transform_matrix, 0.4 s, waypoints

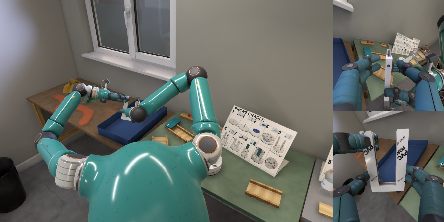R 545 33 221, 87 15 -46, 0 -95 -32, 73, tips 0 -49 145, 12 42 147, -12 42 147. L 584 50 285, -1 -95 -32, -87 -15 47, 36, tips 0 27 146, 12 -26 147, -12 -26 147. Base. Camera -500 8 855, 84 -14 -52, -17 -99 -2
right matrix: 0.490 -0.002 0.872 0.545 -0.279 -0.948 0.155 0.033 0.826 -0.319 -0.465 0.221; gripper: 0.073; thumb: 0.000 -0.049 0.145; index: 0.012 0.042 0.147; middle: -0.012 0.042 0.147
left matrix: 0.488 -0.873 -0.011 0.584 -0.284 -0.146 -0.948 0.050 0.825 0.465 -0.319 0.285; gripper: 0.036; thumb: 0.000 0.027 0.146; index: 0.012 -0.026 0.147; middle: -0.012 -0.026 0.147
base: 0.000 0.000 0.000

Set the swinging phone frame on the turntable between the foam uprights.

right matrix: 0.490 -0.002 0.872 0.545 -0.279 -0.948 0.155 0.032 0.826 -0.319 -0.465 0.222; gripper: 0.058; thumb: 0.000 -0.027 0.143; index: 0.012 0.025 0.144; middle: -0.012 0.023 0.144
left matrix: 0.491 -0.871 -0.003 0.583 -0.279 -0.154 -0.948 0.047 0.825 0.466 -0.319 0.284; gripper: 0.026; thumb: 0.000 0.022 0.146; index: 0.012 -0.021 0.147; middle: -0.012 -0.020 0.147
